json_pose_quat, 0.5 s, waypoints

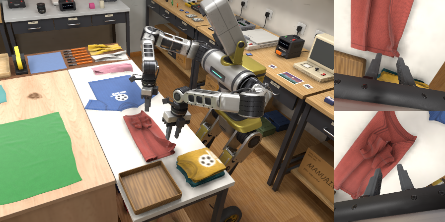R 429 -92 956, 4 6 -100, -56 -82 -7, 34. L 414 138 946, 15 0 -99, -99 1 -15, 34. Base. Camera 905 961 1767, -39 -71 -58, -89 45 5
{"right": {"position": [0.429, -0.092, 0.956], "rotation": [0.035, -0.955, 0.295, -0.013], "gripper": 0.034}, "left": {"position": [0.414, 0.138, 0.946], "rotation": [0.052, -0.702, 0.709, -0.055], "gripper": 0.034}, "base": [0.000, 0.000, 0.000]}

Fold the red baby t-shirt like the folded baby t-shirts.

{"right": {"position": [0.425, -0.090, 0.950], "rotation": [0.053, -0.886, 0.459, -0.042]}, "left": {"position": [0.402, 0.140, 0.940], "rotation": [0.065, -0.700, 0.708, -0.066], "gripper": 0.037}}
